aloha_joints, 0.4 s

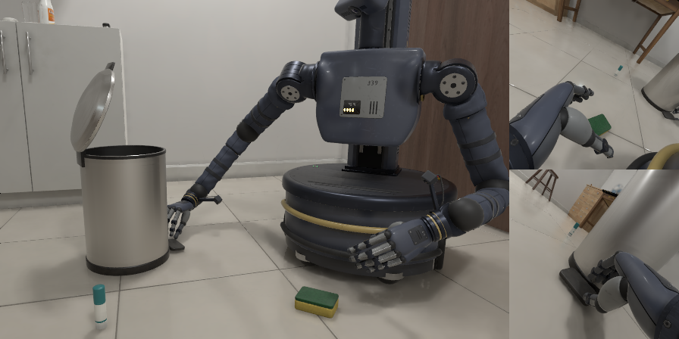R joints -44 47 9 61 9 50 39, 255 -582 42, 57 5 -82, 81 8 58, 28, tips 15 26 125, 22 68 128, 3 70 127, -14 71 124, -30 72 112. L joints -14 24 -8 113 75 -53 8, 378 82 177, -19 -84 -51, -98 22 1, 96, tips 15 12 123, 21 -106 124, 4 -106 125, -13 -107 122, -28 -104 102. Torso joints 56. Camera 1218 230 506, -87 -45 -19, -46 89 1
[-0.248, 0.417, -0.143, 1.980, 1.314, -0.917, 0.144, 1.00, 0.015, 0.012, 0.123, 0.021, -0.106, 0.124, 0.004, -0.106, 0.125, -0.013, -0.107, 0.122, -0.028, -0.104, 0.102, -0.761, 0.818, 0.151, 1.072, 0.151, 0.879, 0.674, 0.29, 0.015, 0.026, 0.125, 0.022, 0.068, 0.128, 0.003, 0.070, 0.127, -0.014, 0.071, 0.124, -0.030, 0.072, 0.112, 0.056]

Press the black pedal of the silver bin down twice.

[-0.248, 0.417, -0.144, 1.979, 1.315, -0.917, 0.141, 1.00, 0.015, 0.012, 0.123, 0.021, -0.106, 0.124, 0.004, -0.106, 0.125, -0.013, -0.107, 0.122, -0.028, -0.104, 0.102, -0.936, 0.835, 0.270, 1.246, 0.193, 0.818, 0.673, 0.66, 0.016, 0.008, 0.125, 0.021, 0.084, 0.126, 0.004, 0.084, 0.125, -0.012, 0.086, 0.121, -0.028, 0.087, 0.109, 0.056]
